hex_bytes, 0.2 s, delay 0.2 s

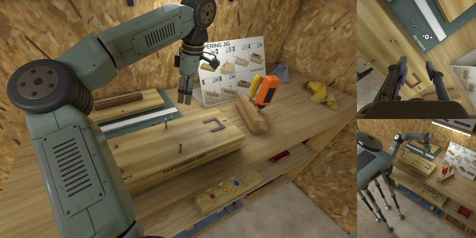R 27 294 468, -8 100 2, 23 0 97, 46. Base. Camera 476, 0 66 75, 100 0 0

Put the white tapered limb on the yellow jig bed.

A4789D89B8007A65A09E7800800800
